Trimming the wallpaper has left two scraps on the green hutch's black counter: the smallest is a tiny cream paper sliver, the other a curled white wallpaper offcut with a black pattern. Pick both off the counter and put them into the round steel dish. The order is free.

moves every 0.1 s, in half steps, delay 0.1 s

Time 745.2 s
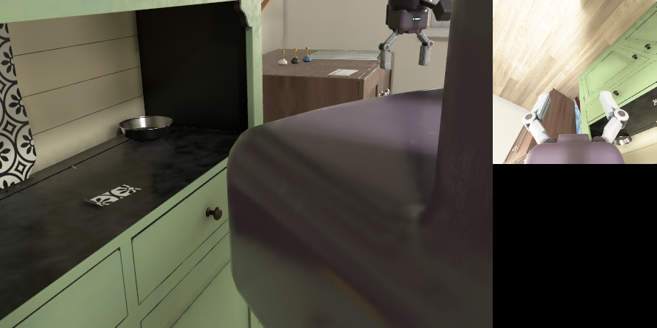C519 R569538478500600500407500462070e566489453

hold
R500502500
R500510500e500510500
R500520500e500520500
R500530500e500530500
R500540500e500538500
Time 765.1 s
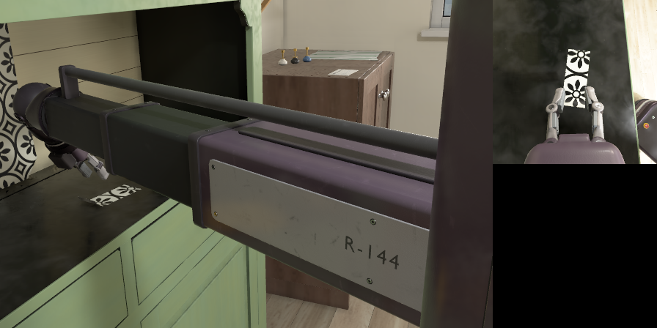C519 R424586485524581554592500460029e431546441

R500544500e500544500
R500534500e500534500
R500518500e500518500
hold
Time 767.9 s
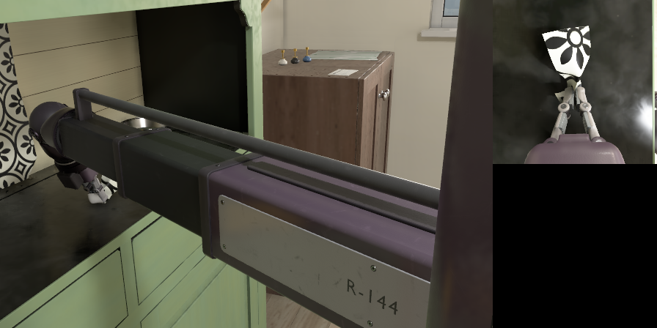C519 R425598486519588544592501460002e433555446

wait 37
R501500504
R501486504e500484502
R500468502e500466502
R500450500e498456498
R500444500e497454497
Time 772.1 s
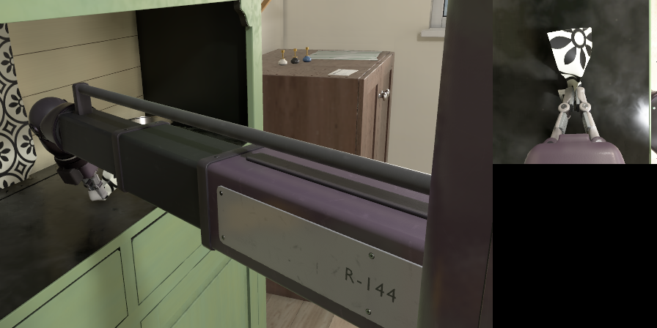C519 R425594486519588543592500460002e433549447

R498446500e497454497
R500452500e500456500
R500466500e500464502
hold
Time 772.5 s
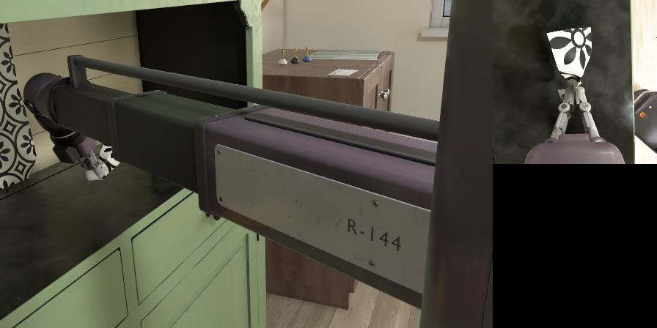C519 R425583486519588544592500460002e433540447

hold
hold
hold
R502498518502496500500
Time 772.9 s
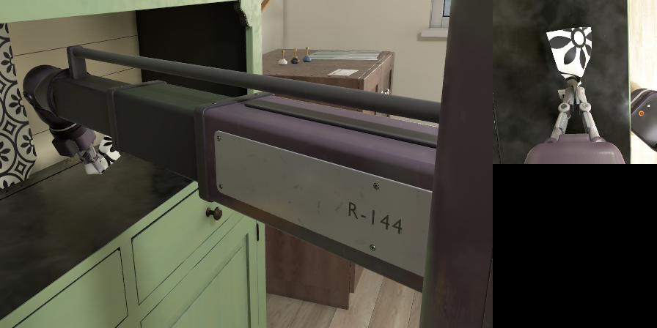C519 R425583486519588543592500460002e433540447

R503498540502494500500
R501498567502490500500
R500498592504486501500
R502496612504482501500
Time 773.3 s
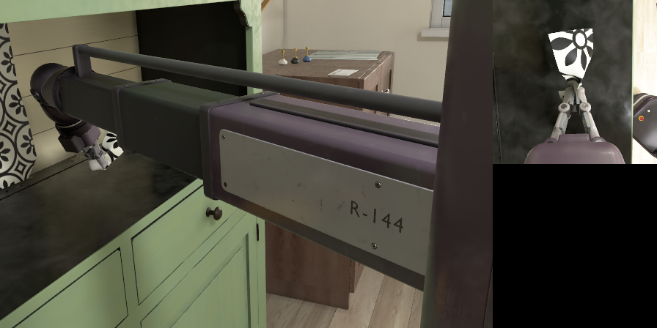C519 R425582497516587546594500466002e434540458

R503496624506480501500
R504494630506480501500
R504494630508480500500
R504492630508480500500
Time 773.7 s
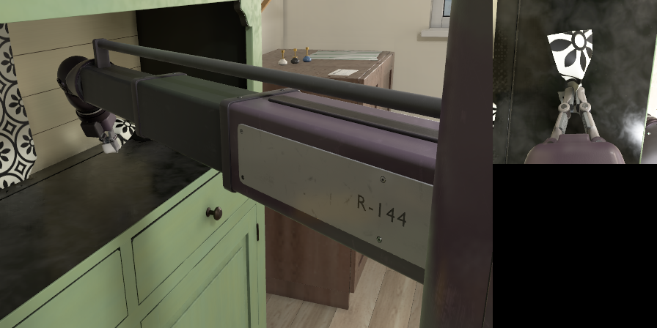C519 R426581524509586551598502479002e437540482

R504492630508482500500
R502492631508482500500
R502490629508480498500
R503490626510480498500
